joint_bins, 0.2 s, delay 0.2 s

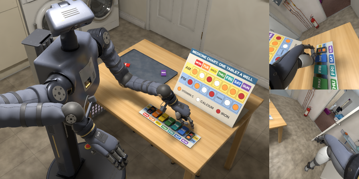R joints 35 122 -20 131 104 -53 31, 383 -380 390, 0 0 -100, 100 0 0, 96, tips 15 -12 123, 21 106 124, 4 106 125, -13 107 122, -28 104 102. L joints 18 15 -25 104 3 -79 29, 558 152 58, 4 0 -100, -100 -3 -4, 0, tips 33 -78 94, 29 -110 122, 5 -40 64, -10 -37 59, -22 -37 54. Torso joints 683. Base. Camera 661 -912 1236, -24 70 -67, 95 33 0

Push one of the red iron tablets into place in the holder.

127 128 130 128 128 127 129 255 128 128 128 128 128 128 128 128 128 128 128 128 128 128 128 136 124 109 121 110 113 168 0 128 128 128 128 128 128 128 128 128 128 128 128 128 128 128 128 128 128 128
